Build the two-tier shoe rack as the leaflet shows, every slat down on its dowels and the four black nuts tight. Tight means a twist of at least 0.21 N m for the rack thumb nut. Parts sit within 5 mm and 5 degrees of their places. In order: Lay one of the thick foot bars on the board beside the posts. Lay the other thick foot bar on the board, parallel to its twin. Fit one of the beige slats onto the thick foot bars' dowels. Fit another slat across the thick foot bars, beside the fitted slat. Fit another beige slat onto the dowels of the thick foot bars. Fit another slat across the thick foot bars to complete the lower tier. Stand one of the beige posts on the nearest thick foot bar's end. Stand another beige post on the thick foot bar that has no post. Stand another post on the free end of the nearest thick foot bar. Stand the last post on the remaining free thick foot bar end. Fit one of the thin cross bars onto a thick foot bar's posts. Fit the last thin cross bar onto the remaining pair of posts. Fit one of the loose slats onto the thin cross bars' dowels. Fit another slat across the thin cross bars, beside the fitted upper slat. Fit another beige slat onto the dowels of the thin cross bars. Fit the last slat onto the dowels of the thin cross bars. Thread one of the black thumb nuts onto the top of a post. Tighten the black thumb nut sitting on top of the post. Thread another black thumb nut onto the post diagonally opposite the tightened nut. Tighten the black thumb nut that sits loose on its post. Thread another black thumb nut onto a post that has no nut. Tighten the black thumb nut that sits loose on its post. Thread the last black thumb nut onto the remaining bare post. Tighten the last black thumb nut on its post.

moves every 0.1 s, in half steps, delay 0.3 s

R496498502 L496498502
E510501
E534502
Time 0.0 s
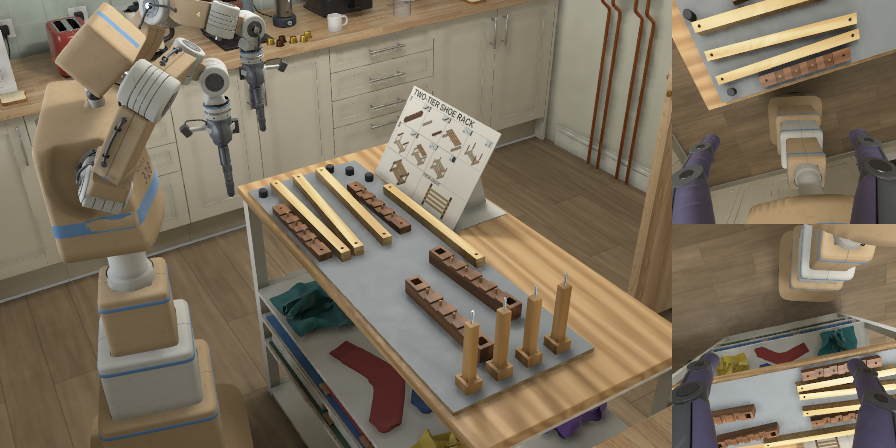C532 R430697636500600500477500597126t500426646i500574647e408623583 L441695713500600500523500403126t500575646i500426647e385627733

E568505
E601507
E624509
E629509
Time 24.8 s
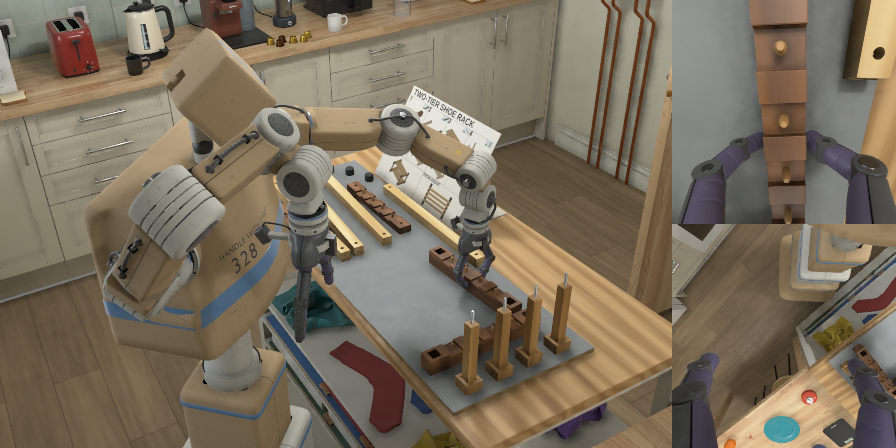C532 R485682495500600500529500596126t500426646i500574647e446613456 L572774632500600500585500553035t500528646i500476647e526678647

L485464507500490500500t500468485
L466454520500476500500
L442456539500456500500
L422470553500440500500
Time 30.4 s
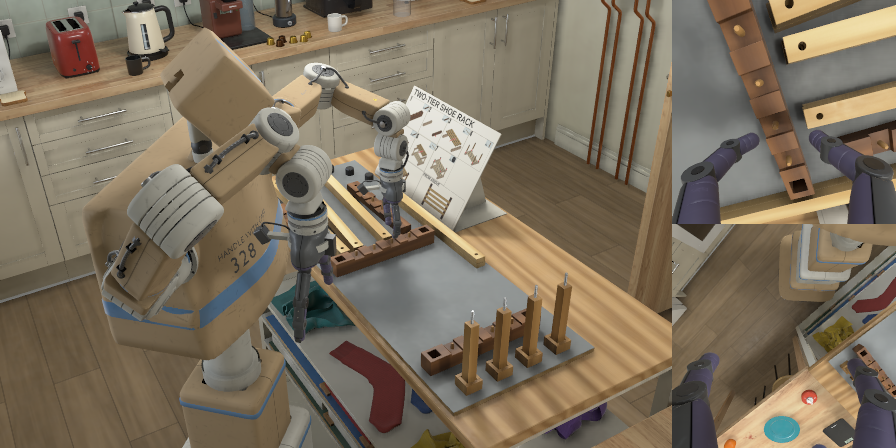C532 R484682495500600500529500596126t500426646i500574647e446614456 L527762678500600499486501599050t500534646i500467646e483670697

L554492557501576498500e552498474
L555492555503576497500e559500466
L555492555503576499500
L546494550503566499500
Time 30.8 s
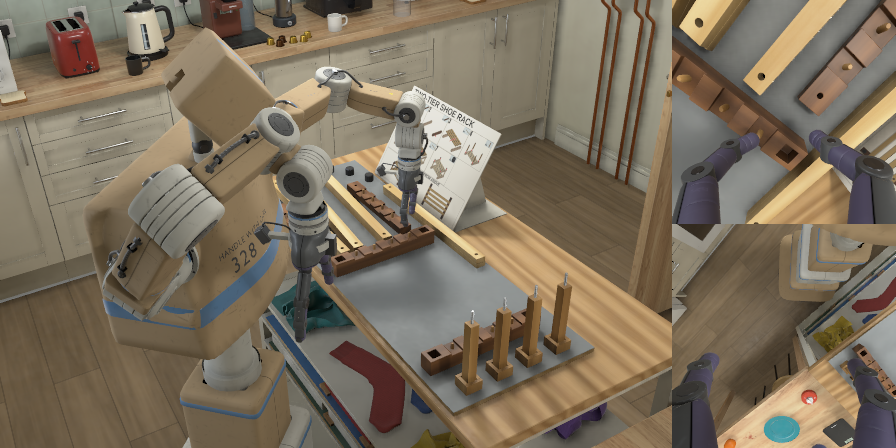C532 R485682495500600500529500596126t500426646i500574647e446614456 L539761690499600499539502592050t500534646i500467646e490671693

L535494538503550499500
L523494525503534497500
L511494510503516497500
hold
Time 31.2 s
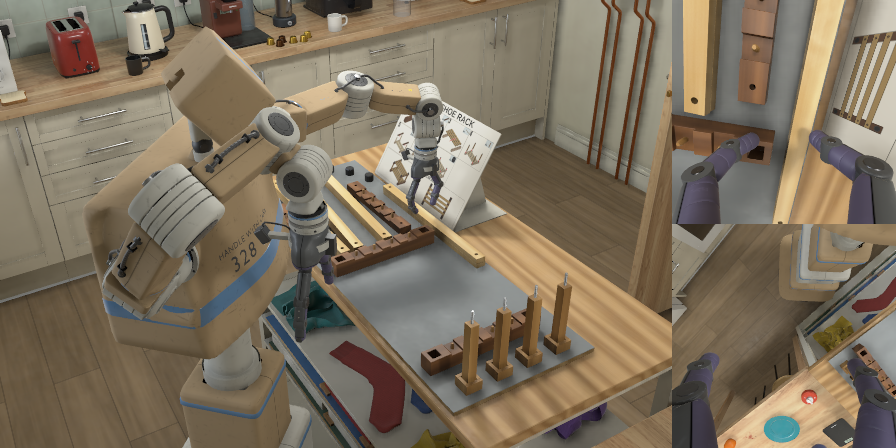C532 R485682495500600500529500596126t500426646i500574647e446613456 L550760701499600498580502560050t500534646i500467646e504672684

hold
hold
L496496499502500501500
L494498498t500495500i500504501
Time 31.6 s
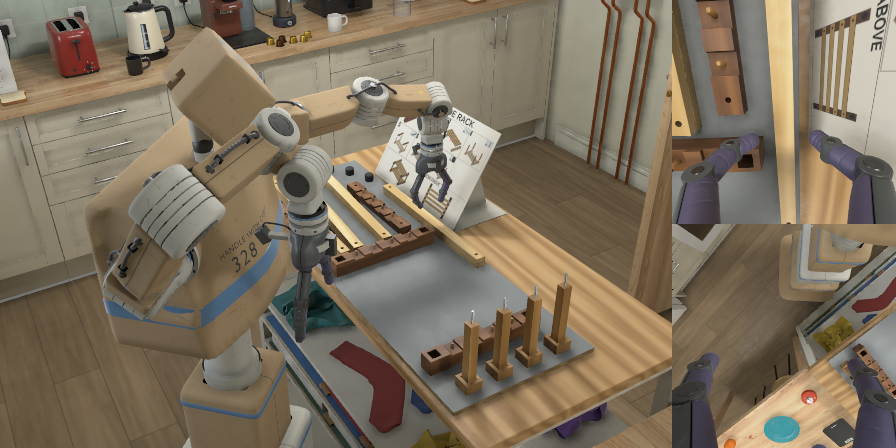C532 R485682495500600500529500596126t500426646i500574647e446613456 L554760705500600499588500547050t500534646i500467646e510674678

L494510498
L495526496t500499500i500501500
L495544496t500492498i500511497
L494556498t500499500i500502500
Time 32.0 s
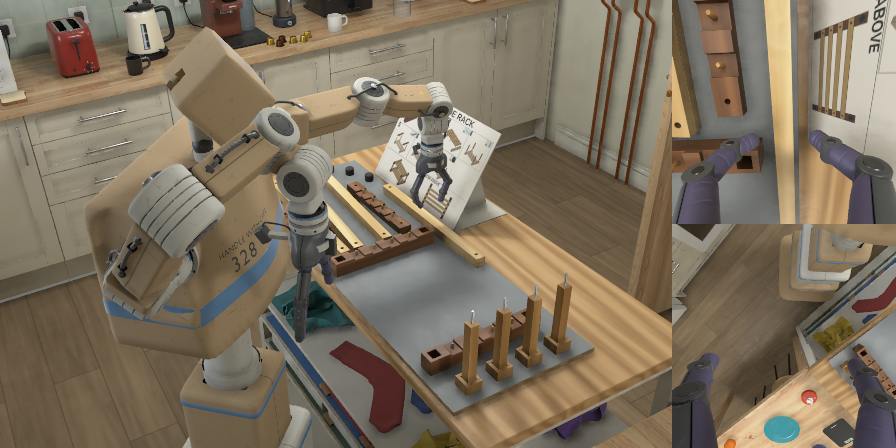C532 R485682495500600500529500596126t500426646i500574647e446613456 L554760705500600500588500547048t500533646i500468646e510674677

L494550498
L494534498i500497501
L496514499
L497502497
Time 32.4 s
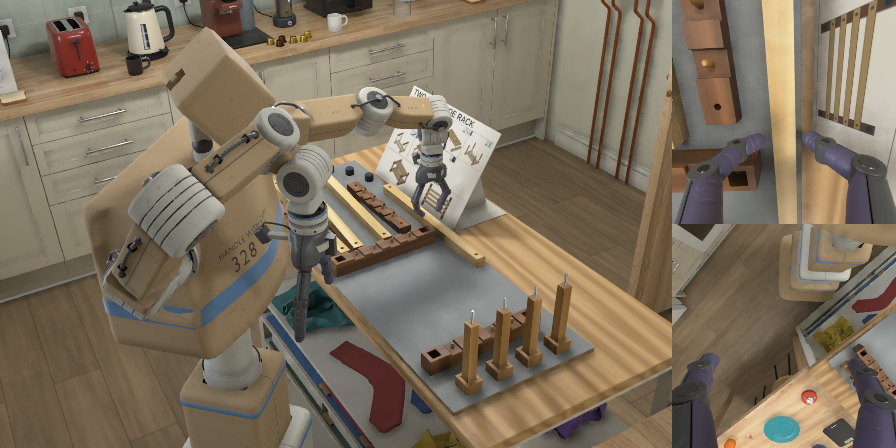C532 R485682495500600500529500596126t500426646i500574647e446613456 L554769705499600500588501547034t500526645i500475645e512680674

hold
hold
hold
hold
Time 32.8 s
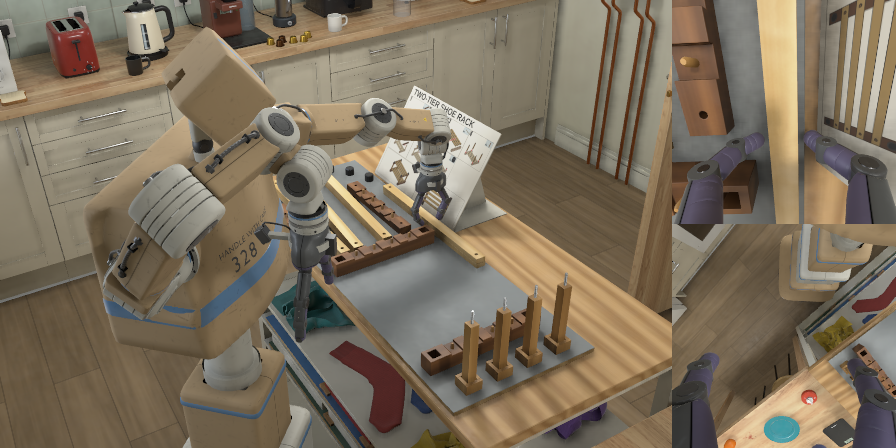C532 R485682495500600500529500596126t500426646i500574647e446613456 L554774705500600500588500547039t500528646i500472647e513684671

L492494497
hold
L492494497
hold
hold
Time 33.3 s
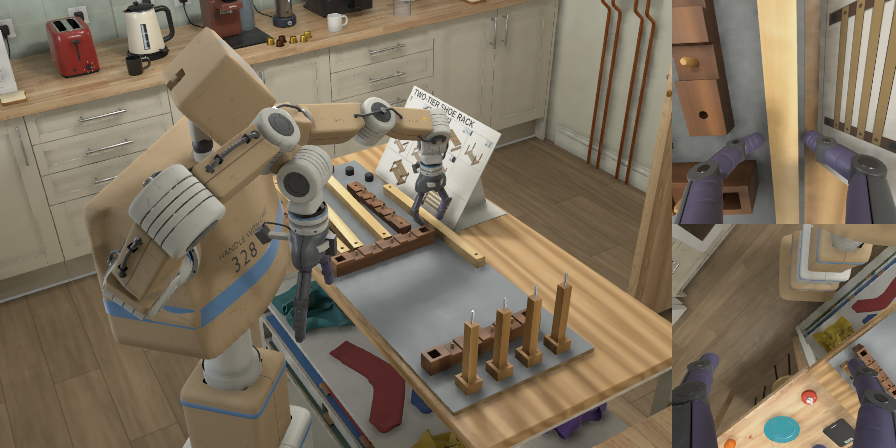C532 R485682495500600500529500596126t500426646i500574647e446613456 L554775705500600500588500547039t500528646i500472647e513684672

hold
Lt500494500i500505500
hold
Lt500494500i500505500
Lt500494500i500505500
Lt500494500i500505500
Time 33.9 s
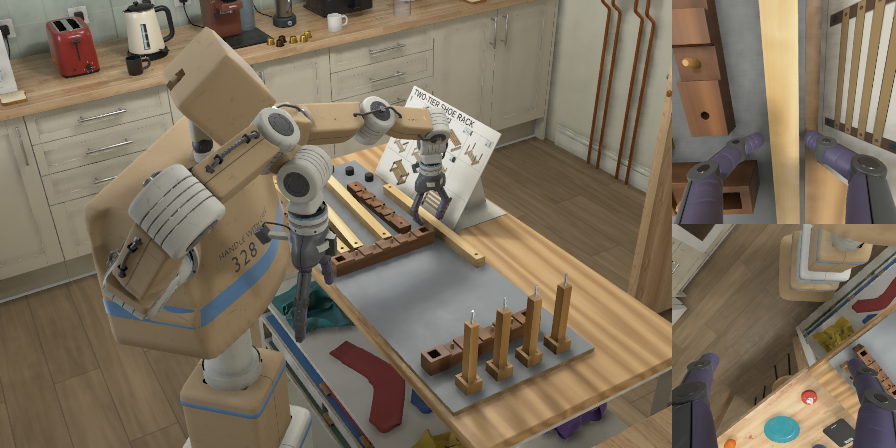C532 R485682495500600500529500596126t500426646i500574647e446613456 L553774705500600500588500547038t500527646i500473647e513684672

Lt500500499i500505500
Lt500494498i500508498
Lt500481492i500526489
Lt500469485i500540477
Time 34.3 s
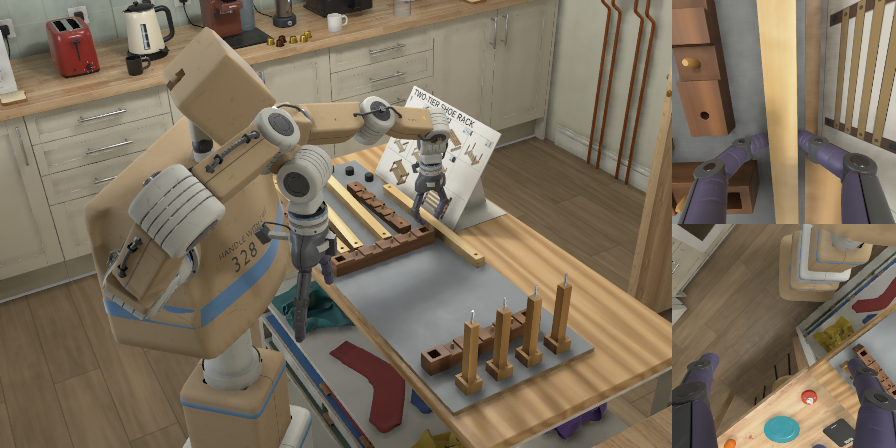C532 R485682495500600500529500596126t500426646i500574647e446613456 L553774705500600500588500547025t500520647i500478647e513684672

Lt500467482i500545471
L495490496t500467482i500546470
L493480495t500468482
L492464487
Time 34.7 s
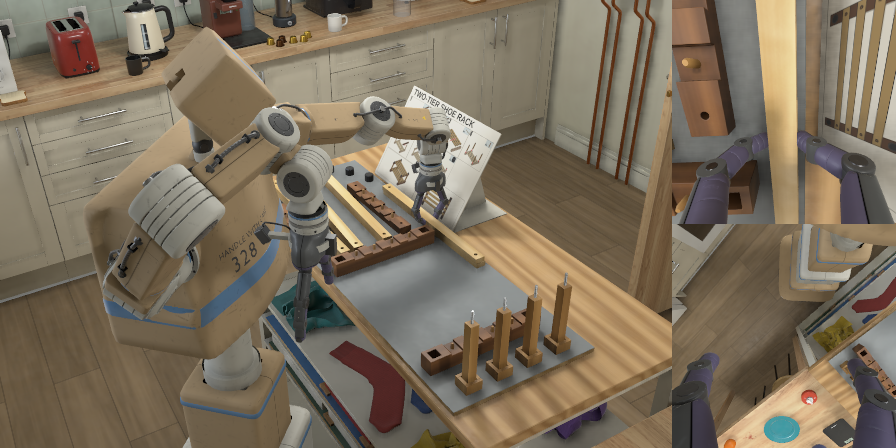C532 R485682495500600500529500596126t500426646i500574647e446613456 L553774705500600500588500547021t500518646i500480646e513684672

L490446475
L485440452
L480454423
L478472399
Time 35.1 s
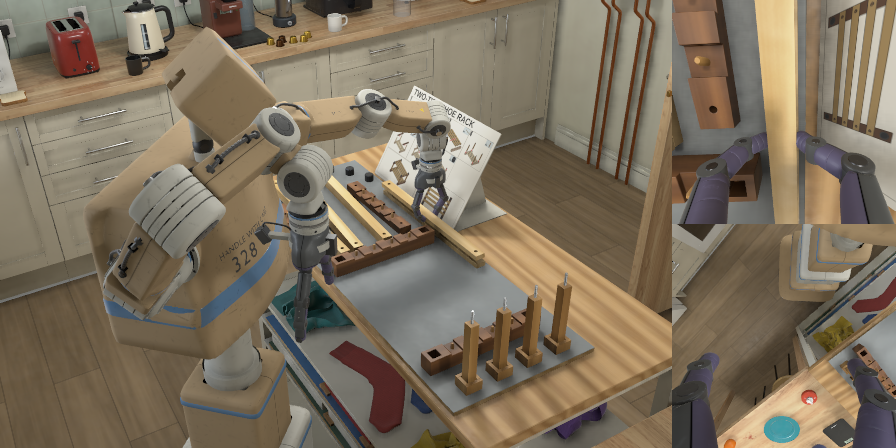C532 R485682495500600500529500596126t500426646i500574647e446613456 L553770704500600500588500547020t500517645i500480646e511680676

L477488392
L475496390
L475498391
L475498390
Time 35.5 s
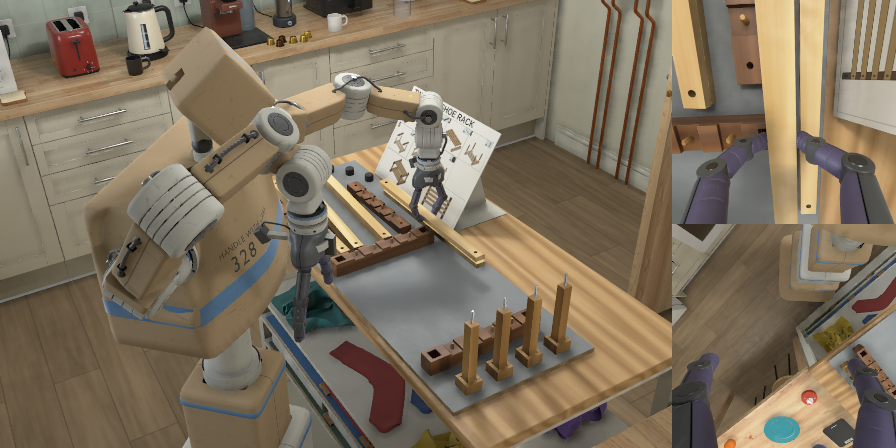C532 R484682495500600500529500596126t500426646i500574647e446613456 L550762687501600501588499547020t500517645i500480646e501673686

L475498391
L475500391
L477498390e542496464
L477498390e549484456
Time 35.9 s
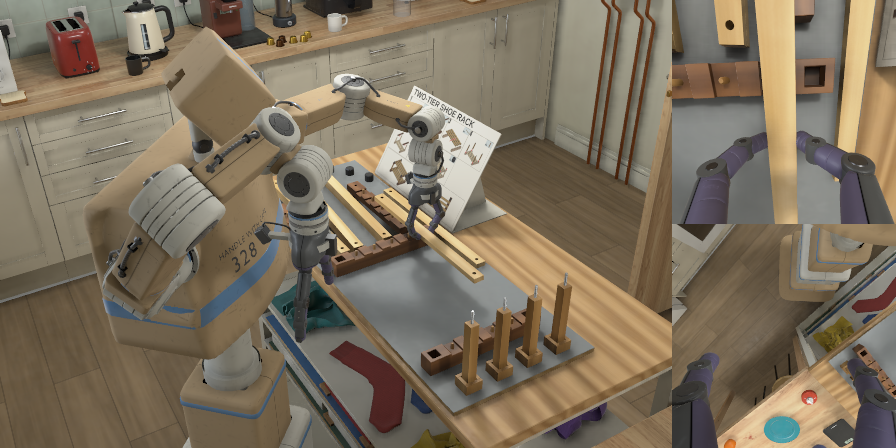C532 R485682495500600500529500596126t500426646i500574647e446613456 L546762668501600501588499547020t500517645i500480646e500674687

L477496390e549480451
L475496396e552484442
R496498499 L478498399e550488437
L481502417e541496443
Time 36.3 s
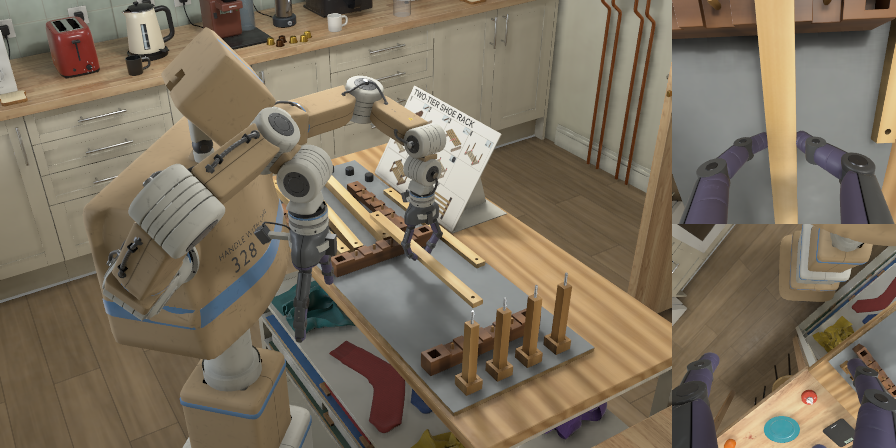C532 R485682495500600500529500596126t500426646i500574647e446613456 L542762643500600501588499547020t500517645i500480646e508673680

L485506442
L490504467
L495500485
hold
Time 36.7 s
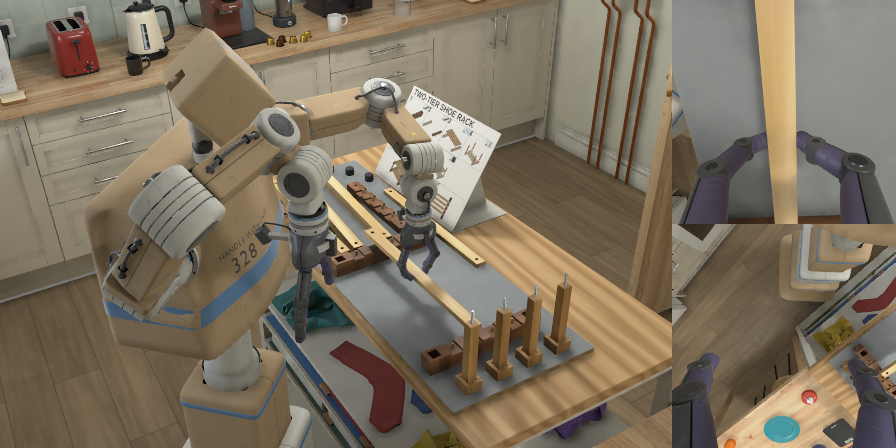C532 R485682495500600500529500596126t500426646i500574647e446614456 L538763623500600501588500547020t500517645i500480646e518671668

hold
hold
Lt500469483i500546469
L499498502
L501498503
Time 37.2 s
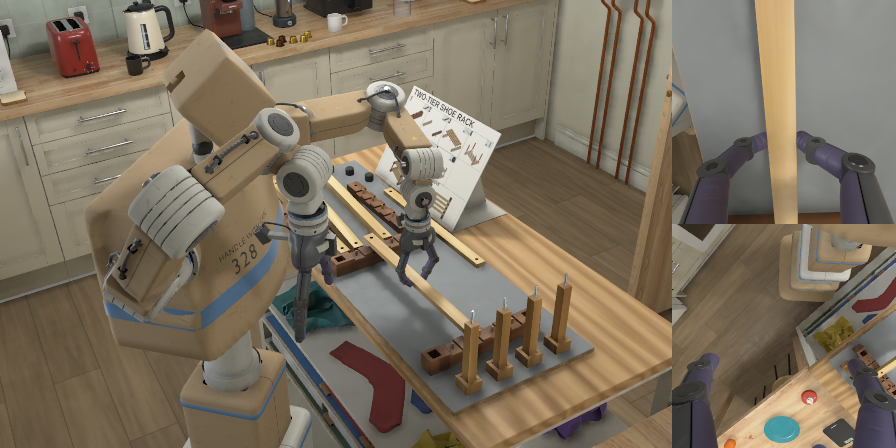C532 R485682495500600500529500596126t500426646i500574647e446614456 L537764621500600500588500547020t500517645i500480646e520672665

hold
hold
hold
L498498499
L501502498
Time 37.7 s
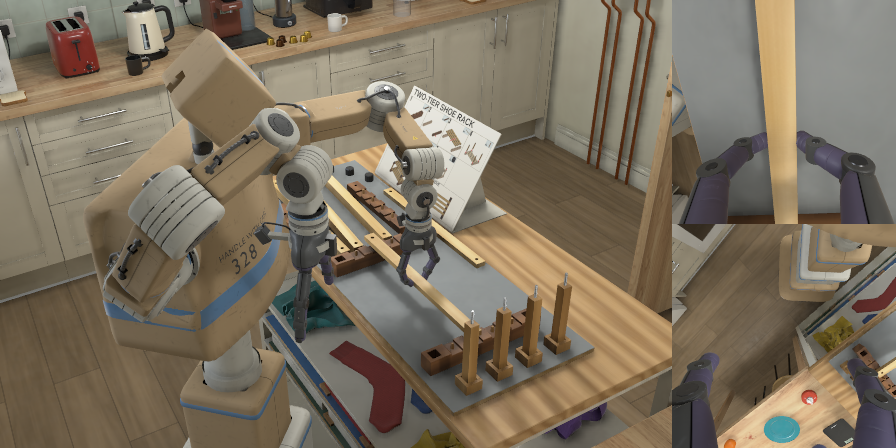C532 R485682495500600500529500596126t500426646i500574647e446614456 L538764621500600500588500547020t500517645i500480646e520672665

L503504499
L501504498
L498504499
L498506499
L498506499
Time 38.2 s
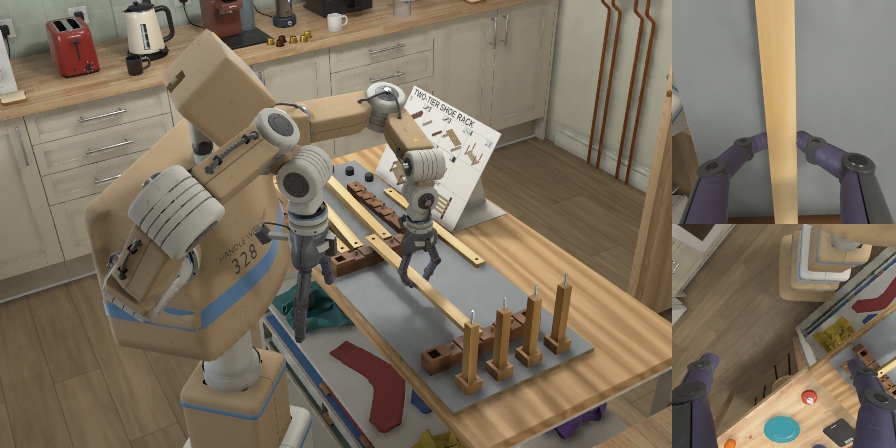C532 R485682495500600500529500596126t500426646i500574647e446614456 L538765621500600500588500547020t500517645i500480646e520672665

L496504499
L494502498
L492502497
L492500497
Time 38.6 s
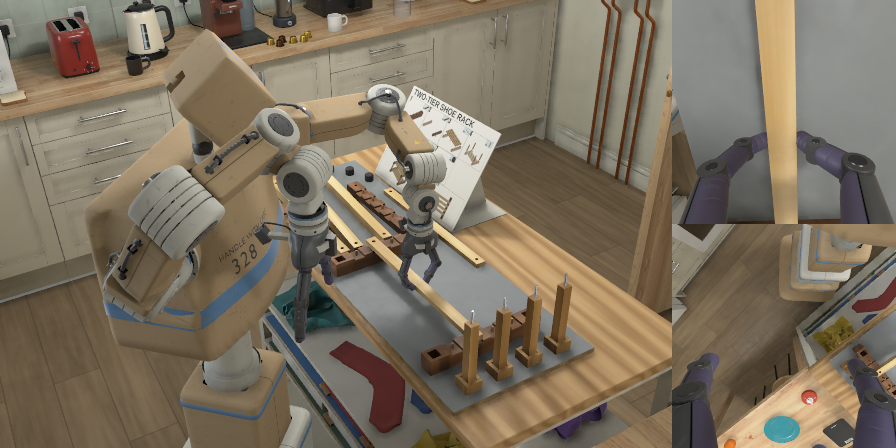C532 R485682495500600500529500596126t500426646i500574647e446614456 L539767621500600500588500547020t500517645i500480646e520673664

L496500499
L500498500
L504498501
L505500504
